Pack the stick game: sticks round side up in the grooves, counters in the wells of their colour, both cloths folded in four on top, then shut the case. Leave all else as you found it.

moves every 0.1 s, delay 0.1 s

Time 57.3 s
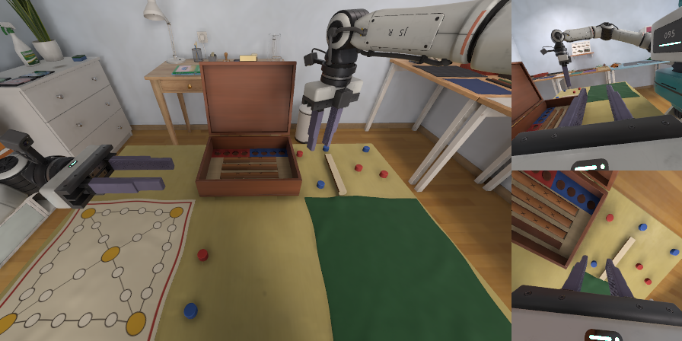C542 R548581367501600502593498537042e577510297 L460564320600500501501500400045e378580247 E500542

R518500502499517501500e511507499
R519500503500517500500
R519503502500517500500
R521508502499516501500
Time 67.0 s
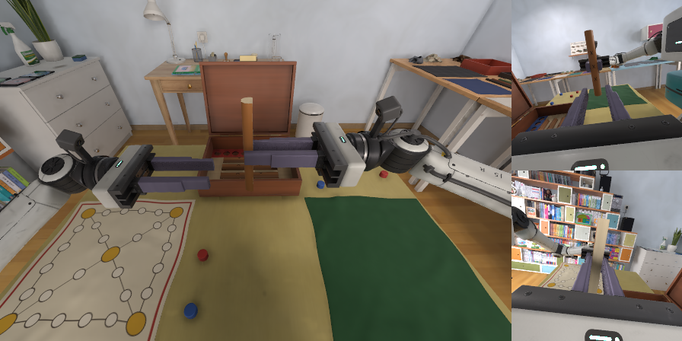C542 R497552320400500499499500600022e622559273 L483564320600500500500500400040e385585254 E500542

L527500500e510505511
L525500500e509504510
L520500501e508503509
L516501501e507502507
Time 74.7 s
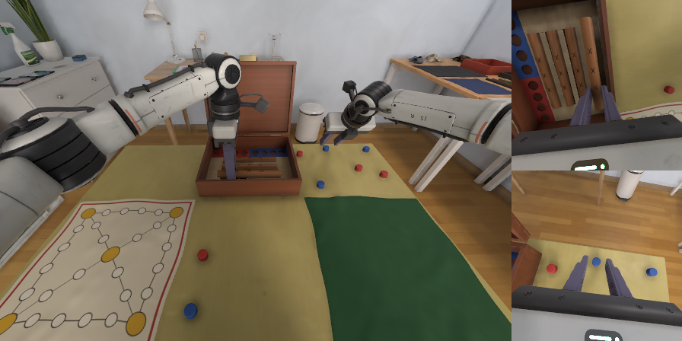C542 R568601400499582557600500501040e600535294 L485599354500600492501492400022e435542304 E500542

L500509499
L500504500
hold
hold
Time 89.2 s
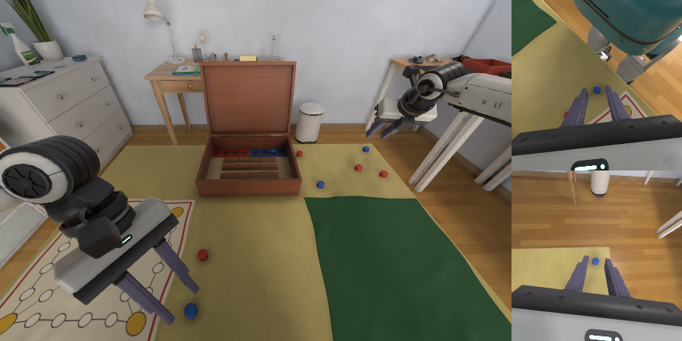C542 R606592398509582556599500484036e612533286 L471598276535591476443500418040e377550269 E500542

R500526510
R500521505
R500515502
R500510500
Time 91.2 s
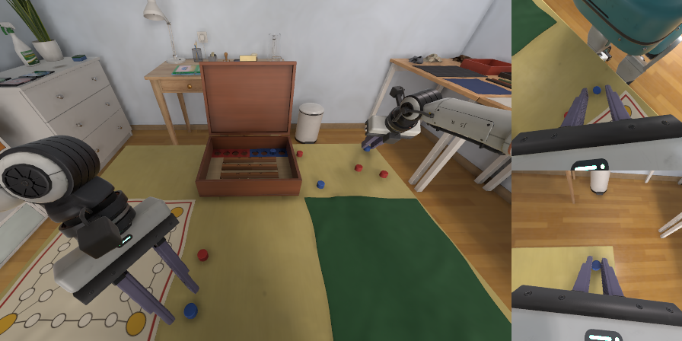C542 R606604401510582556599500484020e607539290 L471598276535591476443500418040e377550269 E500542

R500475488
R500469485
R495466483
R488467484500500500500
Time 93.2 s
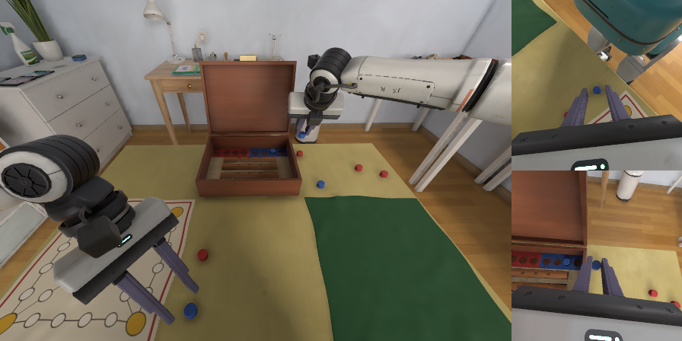C542 R535584390503582557600500495020e586523299 L471597276535591476443500418040e377550269 E500542

R457500500
R458500499501498500500
R457500499501498500500
R458501500500498500500
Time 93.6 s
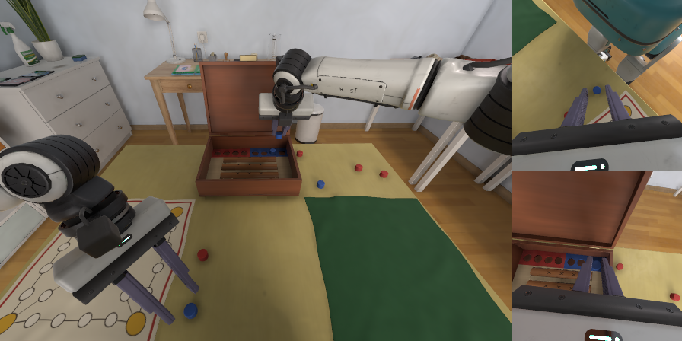C542 R518584390502582558600500498020e576524301 L471597276535591476443500418040e377550269 E500542

R461508502500498500500
R466517504500498500500
R479526507
R491531509501499501500
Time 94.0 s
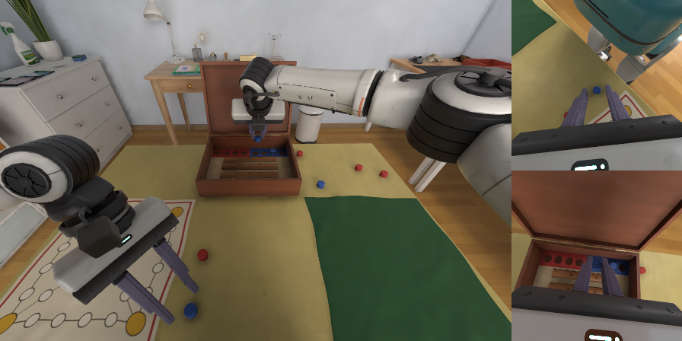C542 R502591392500582557600499500020e558529304 L471597276535591476443500418040e377550269 E500542

R498529509
R500523507
R500515505500500500500
R500509503
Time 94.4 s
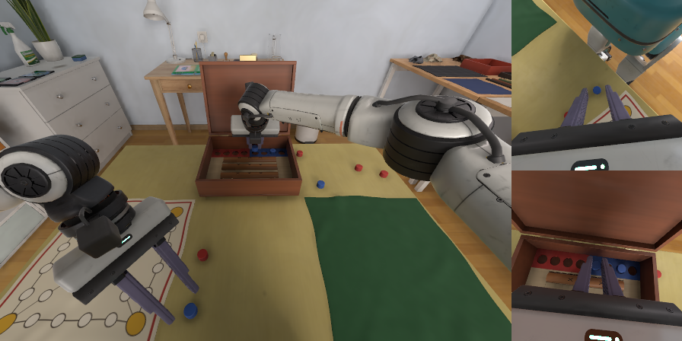C542 R501601394499582558600500501020e556535304 L471597276535591476443500418040e377550269 E500542

R500504502
hold
R500500500
hold
hold
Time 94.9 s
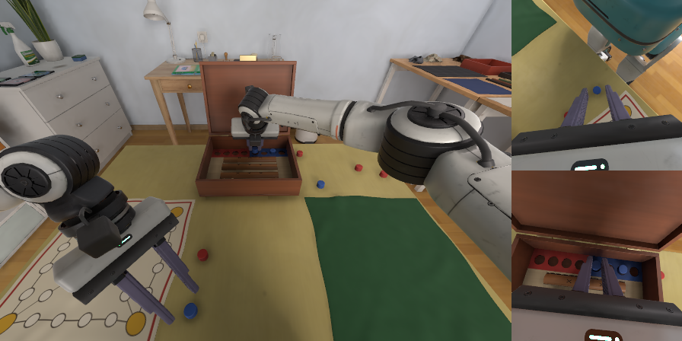C542 R501602395499582558600500501020e555537304 L471597276535591476443500418040e377550269 E500542

R500502500
R500505500
R500507500
R500505500
R500503500
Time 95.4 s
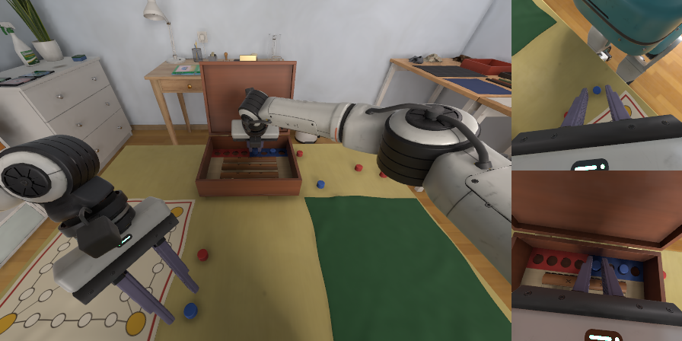C542 R501604395499582558600500501020e554538304 L471597276535591476443500418040e377550269 E500542

hold
hold
R500501499500500499510
R500501499500500499508
hold
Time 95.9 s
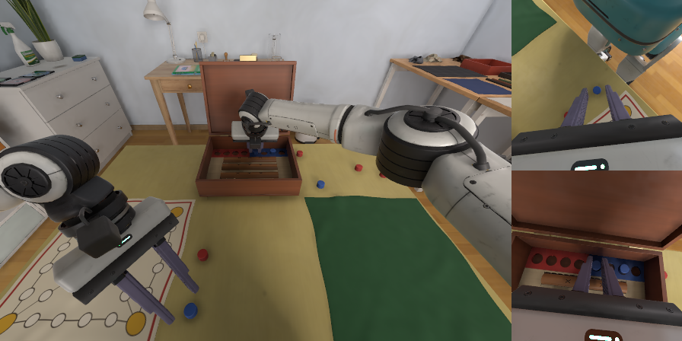C542 R501605395500582558600500501020e554538304 L471597276535591476443500418040e377550269 E500542

hold
hold
hold
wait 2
R500497500
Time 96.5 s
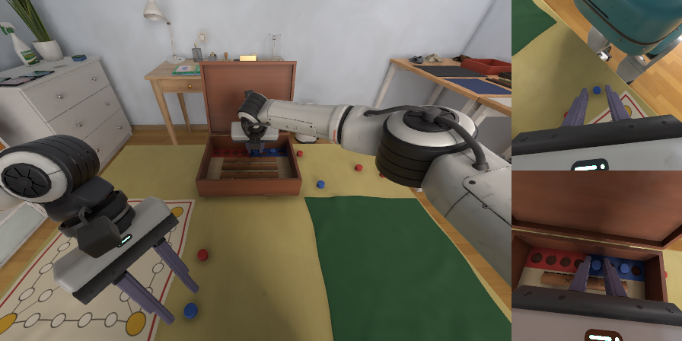C542 R501605395500582558600499501028e554538304 L471597276535591476443500418040e377550269 E500542

R500493499
R501488497
R500484495
R500478494e506484499
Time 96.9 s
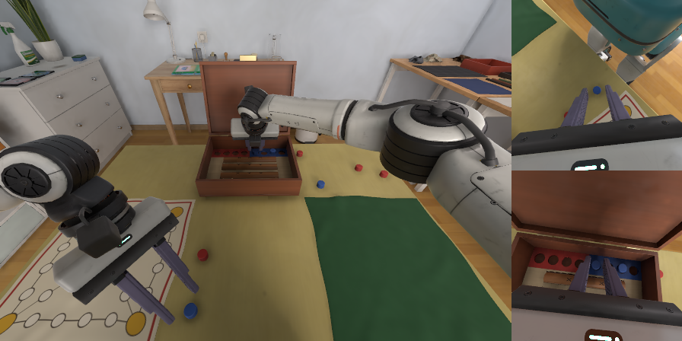C542 R501601394500582558600499501028e555536304 L471597276535591476443500418040e377550269 E500542

R501473493e507479498
R503470492
R506471493499499500504
R516478496499498501500
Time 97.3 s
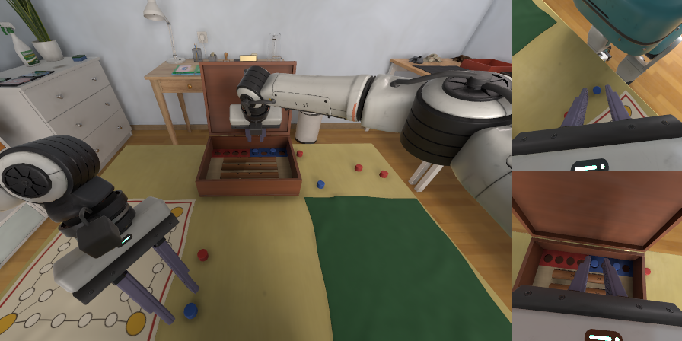C542 R502589391500582558600499501028e559528303 L471598276535591476443500418040e377550269 E500542

R526487499500497500500
R531494501500496500500
R532497502499496500500
R533498503499496500500
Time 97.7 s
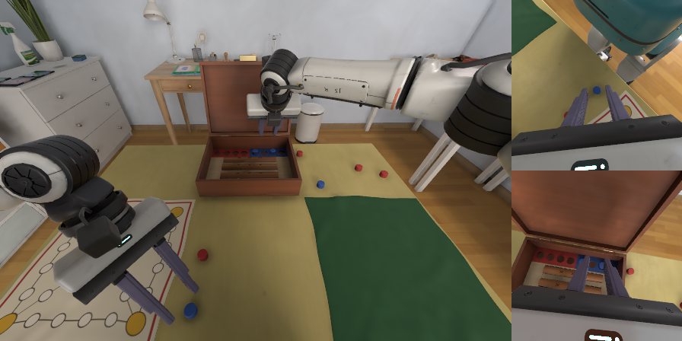C542 R515584391496582557600500507032e574524302 L471598276535591476443500418040e377550269 E500542

R533499503500496500500
R533499503500496500500
R533499503500496500500
R533499503500496501500
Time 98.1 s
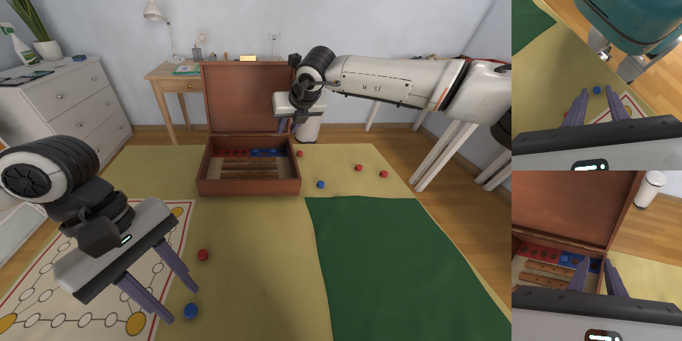C542 R528583392493582557599500512032e583525300 L471598276535591476443500418040e377550269 E500542

R532501503499496501500
R527509504499496500500
R521518505
R512526505500499500500
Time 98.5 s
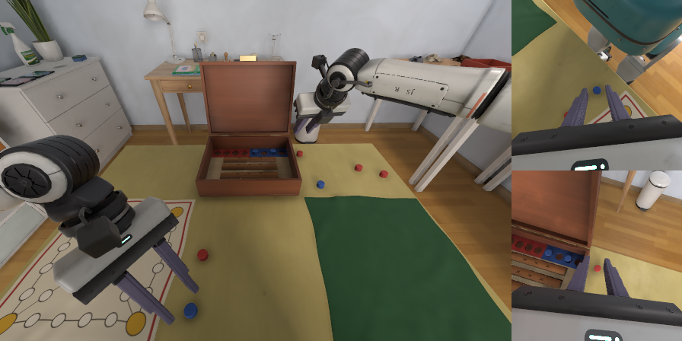C542 R541586393489582556598501518032e594527297 L471598276535591476443500418040e377550269 E500542

R503531505
R498532504
R498529503
R499524502
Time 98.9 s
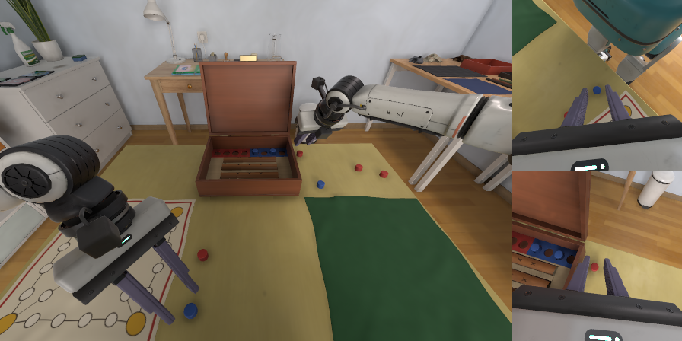C542 R542600395489582556598501519032e594535297 L471598276535591476443500418040e377550269 E500542

R499519500
R499513500
R499508500
R500503500
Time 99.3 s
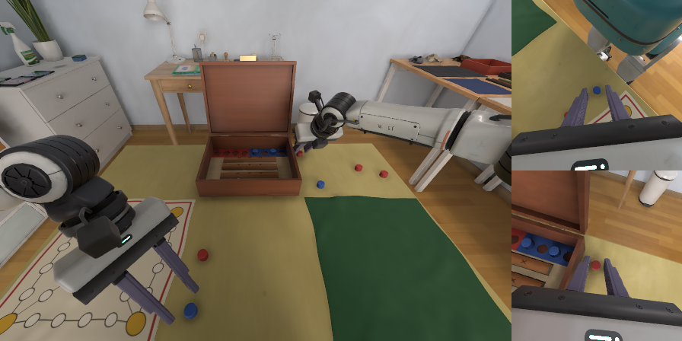C542 R542606396489582556598501519032e593538298 L471598276535591476443500418040e377550269 E500542

R500501500
hold
hold
R500500500500500500468
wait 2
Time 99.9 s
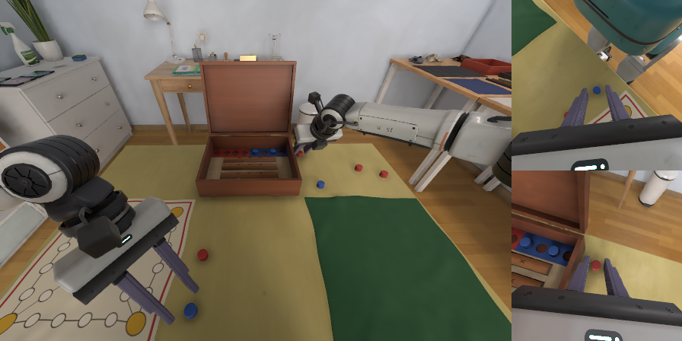C542 R542607396489582556598501519032e593538298 L471598276535591476443500418040e377550269 E500542

hold
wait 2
R500497499
R500493498e501491499
R500487498e502489499 Le499497500
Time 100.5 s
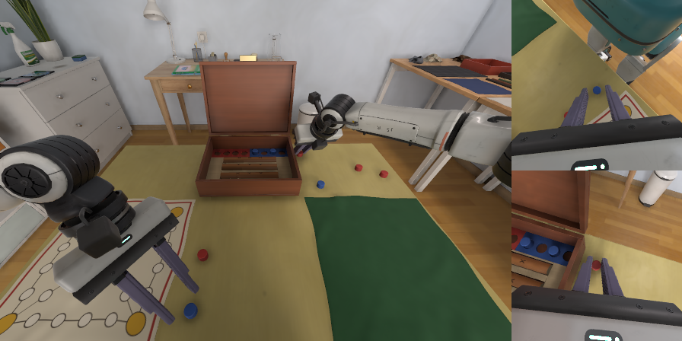C542 R542606395489582556598501519020e593538298 L471598276535591476443500418040e377550269 E500542

R500482497
R500476496
R500471495
R498467494500500499500
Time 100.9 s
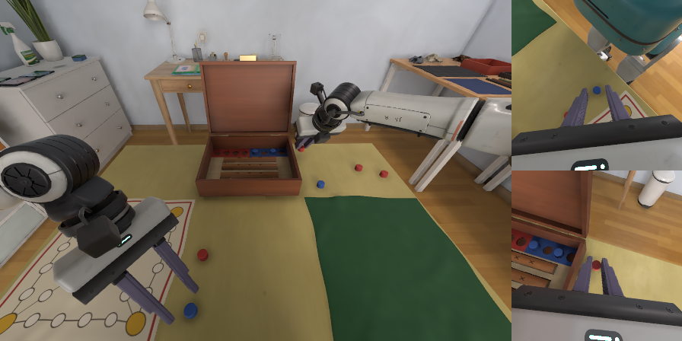C542 R542599394489582556598501519020e594533297 L471597276535591476443500418040e377549269 E500542

R494467493
R484473494500501500500
R475481496
R468490497500501500500
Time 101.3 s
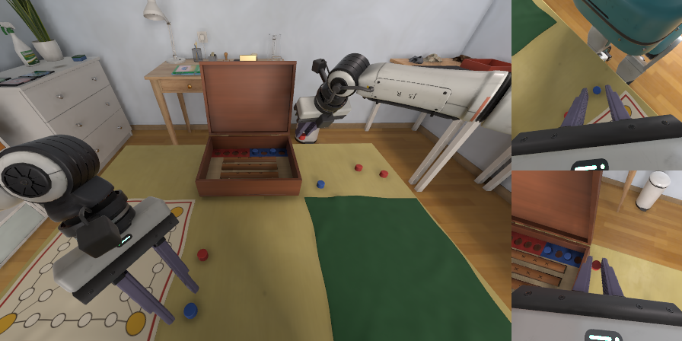C542 R539585391489582556598500518020e594527296 L471597276535591476443500418040e377549269 E500542

R465497498500502500500
R464500499
R464501499501502500500
R464500499501502500500
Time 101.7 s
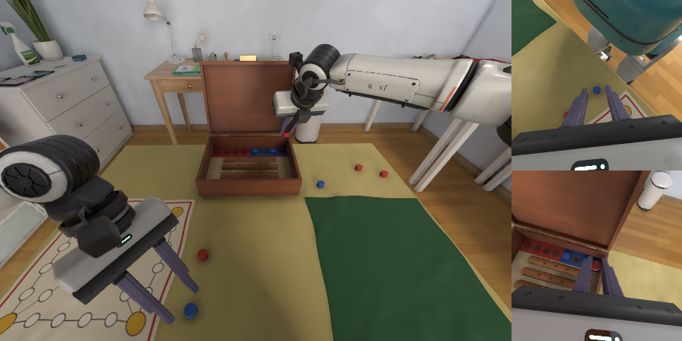C542 R524582390491582556599500516020e584525300 L471597276535591476443500418040e377549269 E500542

R464500499500502500500
R464500499
R464501499500502500500
R465502500
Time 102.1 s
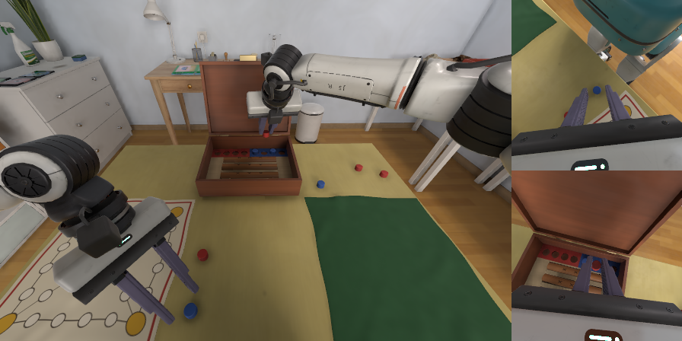C542 R508583390492582557599500513020e570525303 L471597276535591476443500418040e377549269 E500542

R466505500501501500500
R473515503501501500500
R481525506
R490529509500501500500
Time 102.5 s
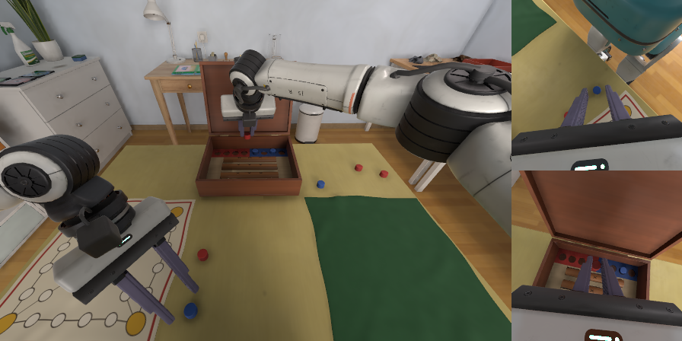C542 R494586390494582557599500511020e555528303 L471597276535591476443500418040e377549269 E500542

R497529509
R500525507
R500520505
R500513504
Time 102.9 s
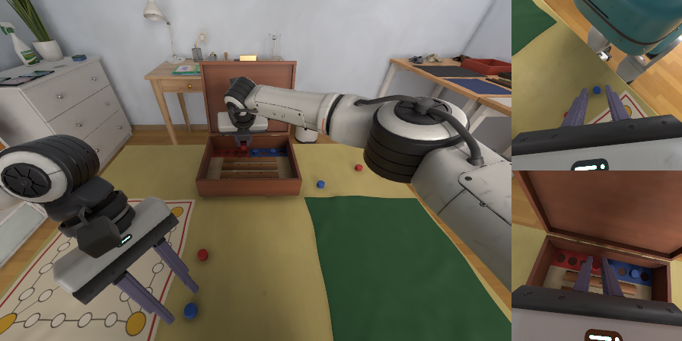C542 R491598394495582557600500510020e548536303 L471597276535591476443500418040e377549269 E500542

R500509502
hold
hold
hold
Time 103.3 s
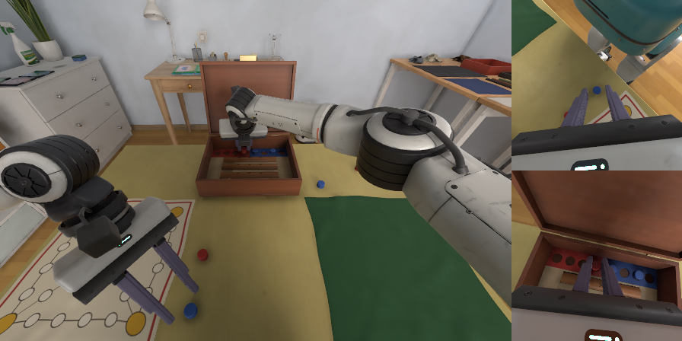C542 R491602395495582557600500510020e547538303 L471597276535591476443500418040e377549269 E500542

R500502501
R500504501
R500505500
R500505500
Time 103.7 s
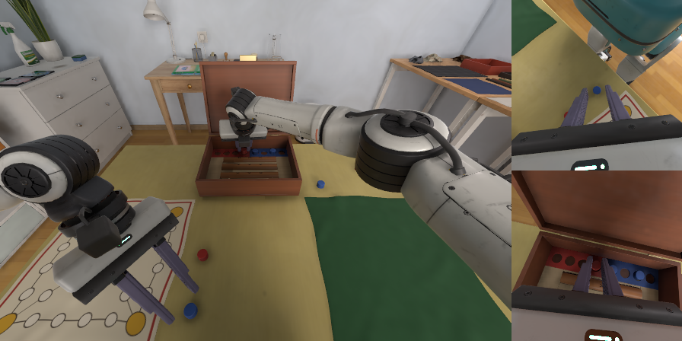C542 R491603395495582557600500510020e547539303 L471597276535591476443500418040e377549269 E500542

hold
hold
hold
R500500501500500500510
R500500501500500500506
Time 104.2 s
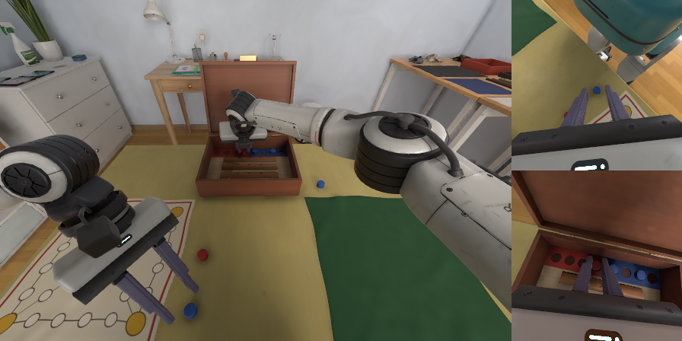C542 R491604395495582557600500510020e547540303 L471597276535591476443500418040e377549269 E500542

R500500500
hold
hold
hold
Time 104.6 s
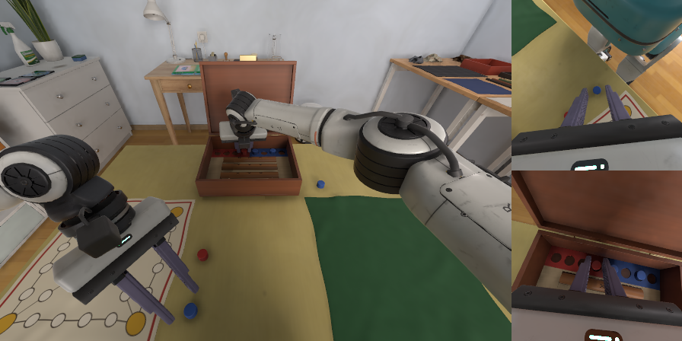C542 R491604395495582557600500510026e546540303 L471597276535591476443500418040e377549269 E500542

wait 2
R500496499
R500492498
R500486496
R500480494
R501472492
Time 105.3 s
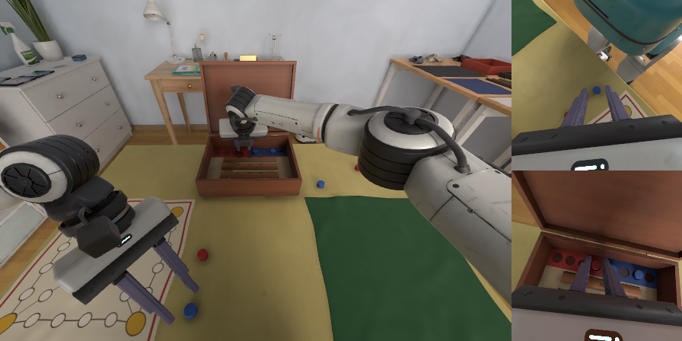C542 R491601394495582557600500510026e548537303 L471597276535591476443500418040e377549269 E500542

R503468490500500500510e514476499
R512470489
R525476490
R535487491500501501500
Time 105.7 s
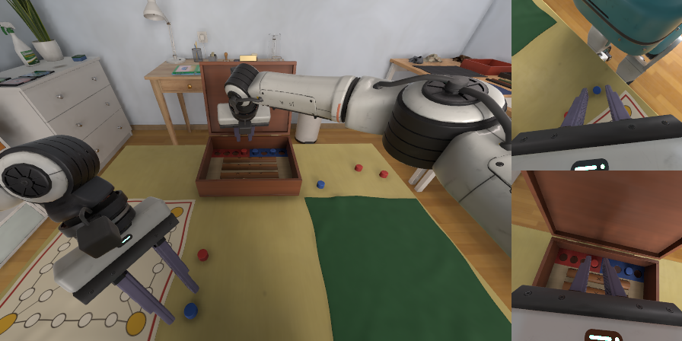C542 R494588390495581558600500510026e555528303 L471598276535591476443500418040e377549269 E500542

R540496493501501501500
R542501494501501500500
R542501493
R542501493501501500500
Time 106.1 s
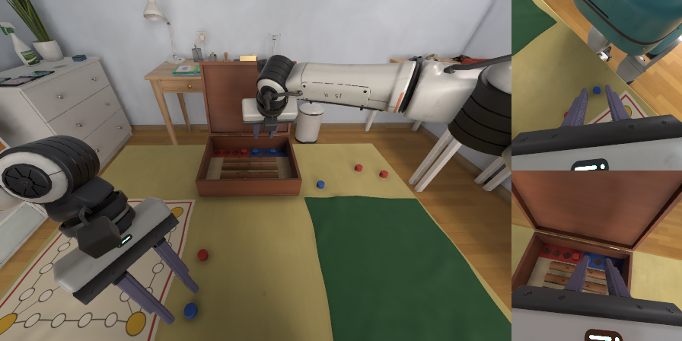C542 R510585387495581559600500509036e574524302 L471598276535590476443500418040e377549269 E500542

R543501494501502500500
R543501494e534496487
R542501493500501500500
R542501493501501500500
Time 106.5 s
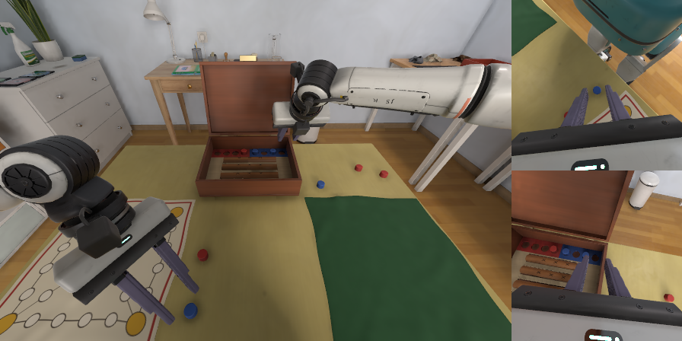C542 R529585384496580560600500507036e591523297 L471598276535590476443500418040e377549269 E500542

R542501494
R542501494501501500500
R542501494501502500500
R543501493
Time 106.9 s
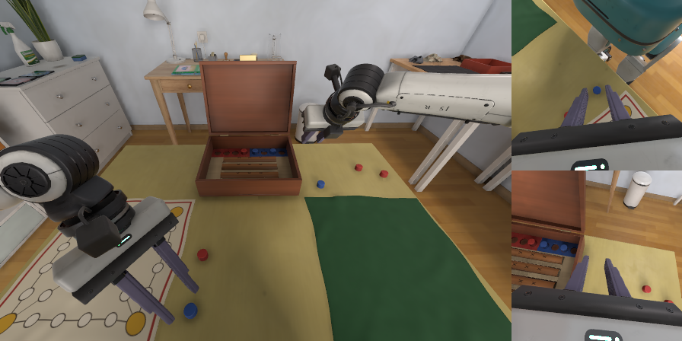C542 R547585381496578562600501506036e605524289 L471597276535590476443500418040e377549269 E500542

R542501493501501500500e526501478
R542501493501501500500
R542501494501502499500
R542500494
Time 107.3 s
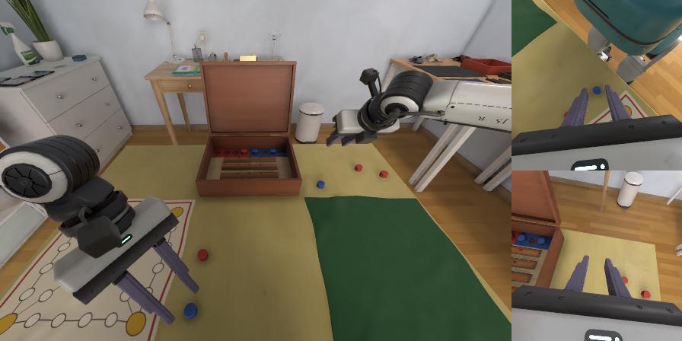C542 R566586378497578563600501504036e617525279 L471598276535591476443500418040e377549269 E500542

R541502494501501500500
R537510495
R530521497500501500500
R517530500500501500500
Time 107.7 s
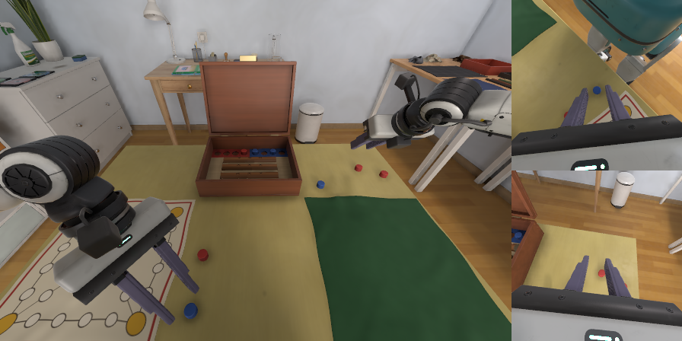C542 R584588375498577564600501502036e626529269 L471598276535591476443500418040e377549269 E500542

R506534502e499508503
R501531502
R500524501
R500517500
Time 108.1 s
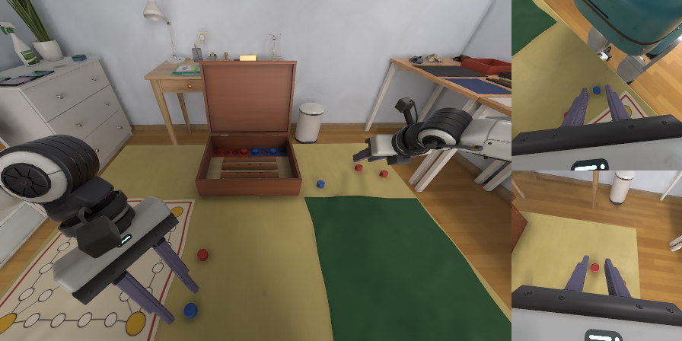C542 R588601376499577564600501501036e627533269 L471597276535591476443500418040e377549269 E500542

R499510500
R499505500
hold
hold
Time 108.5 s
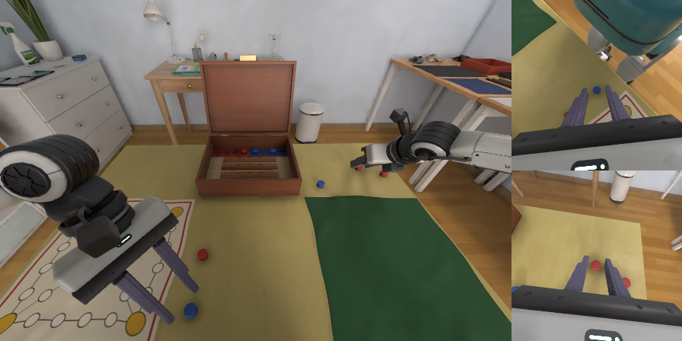C542 R588606376499576564600501501036e626535270 L471597276535591476443500418040e377549269 E500542

hold
R500500500500500500464
hold
hold
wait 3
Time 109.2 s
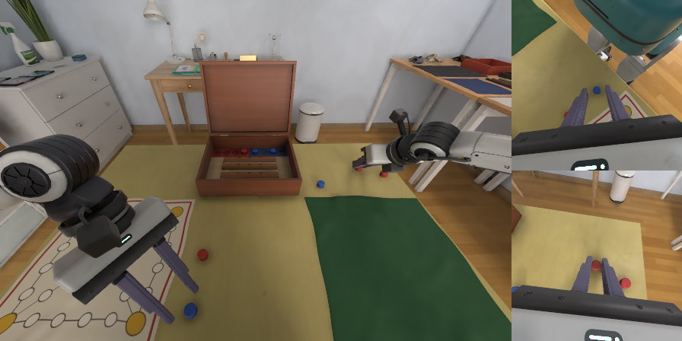C542 R588606376499576564600501501021e626535270 L471597276535591476443500418040e377549269 E500542

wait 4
R500496500
R500492499
R500485499
R500479499
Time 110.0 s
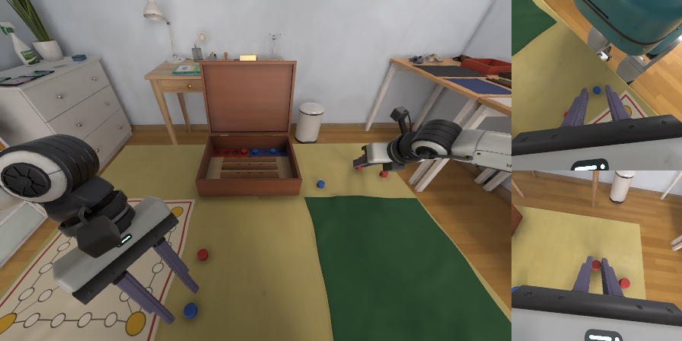C542 R588605375499576564600501501020e627535270 L471597276535591476443500418040e377549269 E500542

R500472499
R499467498
R492465499e497484501
R482468501500499499500e493484507
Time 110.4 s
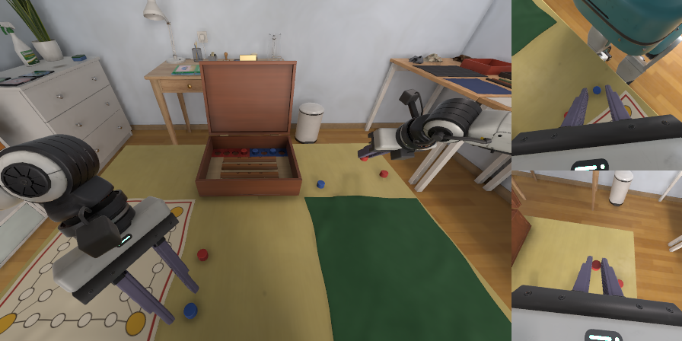C542 R588593375499576565600501501020e627531268 L471597276535591476443500418040e377549269 E500542

R471480503e489490514
R463492504500498500500e485493519
R459498506500498500500e482493521
R458499506500498500500
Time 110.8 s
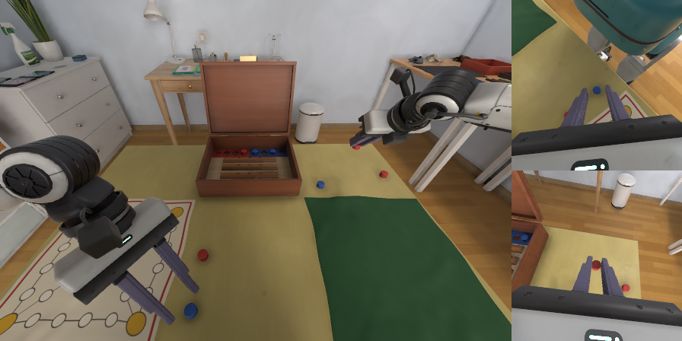C542 R576584376498577564600500503020e623526273 L471598276535591476443500418040e377549269 E500542

R458500506500498500500
R458500505500497501500
R458500505500497501500
R459500505501498500500e474494520
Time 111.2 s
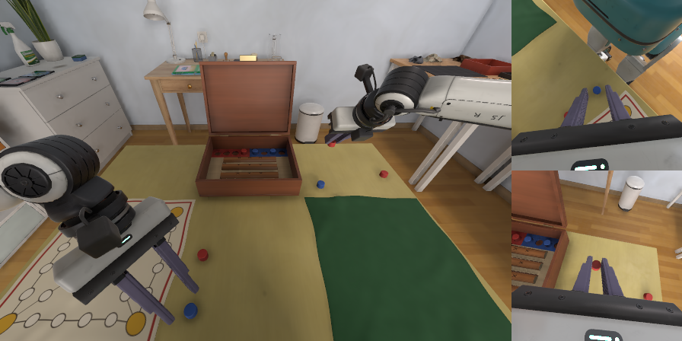C542 R556584379495577564600500507020e611524285 L471598276535591476443500418040e377549269 E500542

R459500505501498500500
R458500505500497500500
R458500506
R458500506500498500500
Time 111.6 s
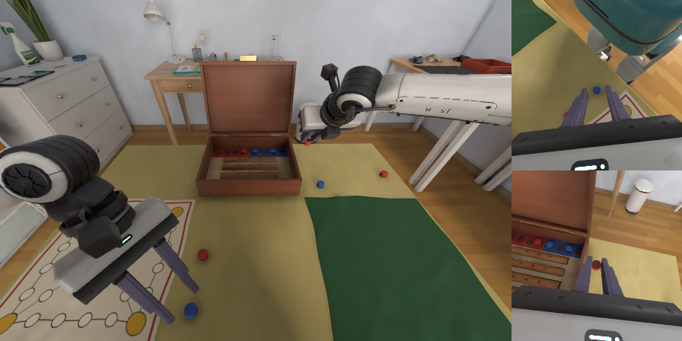C542 R540584381494577564599500510020e602523291 L471598276535591476443500418040e377549269 E500542

R459500505500497500500
R459499505
R458500505501498501500e466498512
R458500505501497500500
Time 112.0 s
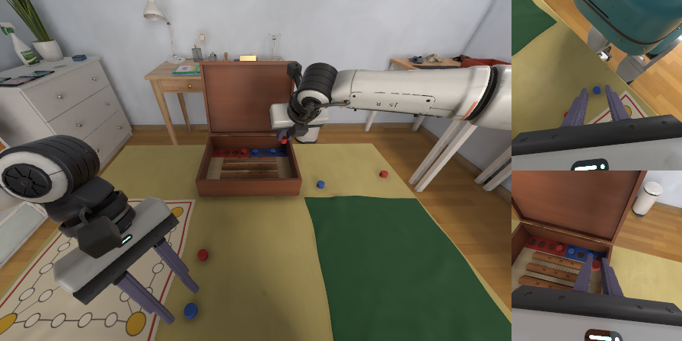C542 R521584383492577563599500513020e588523298 L471598276535591476443500418040e377549269 E500542

R459499506
R459500505500498500500 L500500500500500500496
R459500505500497501500 L501502500
R458500505 L501503499
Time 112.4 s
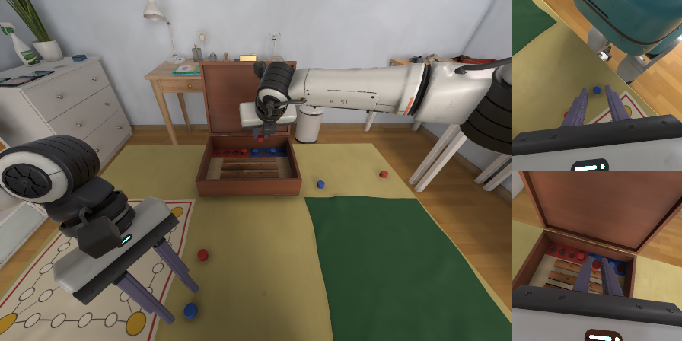C542 R503584385490577563599499516020e572524302 L471598276535591476443500418040e377549269 E500542

R458500506501498500500 L502505499
R459501506501497500500 L502508498
R463508507 L503510498
R468517509501498500500 L503510498
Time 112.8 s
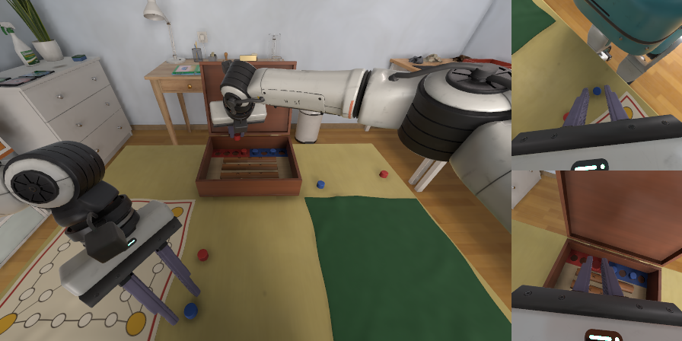C542 R485584388487577563598500520020e555527303 L472600275535591476443500418036e377550270 E500542

R480526511 L503510498
R492531511 L504510498
R499528509 L504509498
R500523507500500500500 L503508498
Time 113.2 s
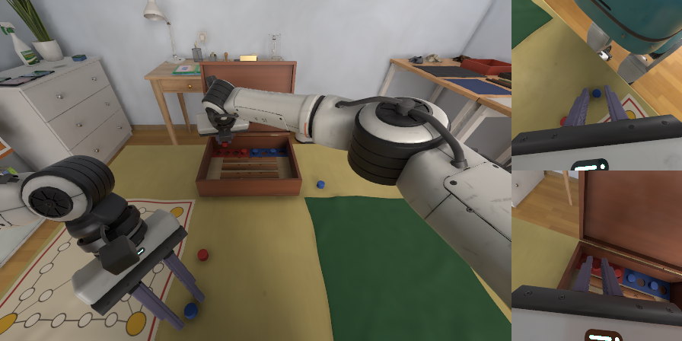C542 R475594392486576563598500522020e542536302 L473604274535591476443500418036e378552270 E500542

R500516505 L502506499
R500510503 L501504499
hold
R500501500
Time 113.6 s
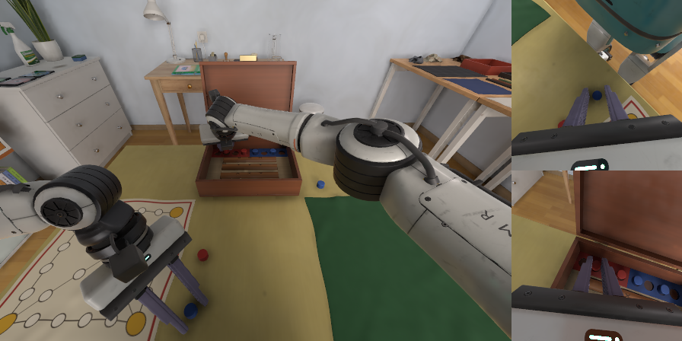C542 R475602395486577563598500522020e538541301 L474607274535591476443500418036e379554270 E500542

hold
hold
R500502500 L500500501
R500504500
R500506500 L499501501
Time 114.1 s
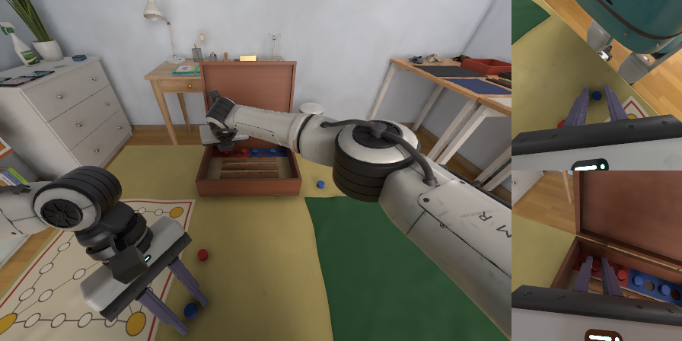C542 R475602395486576563598500522020e538541301 L474607274535591476443500418036e379554270 E500542

R501505500
R500503500
hold
R500500500
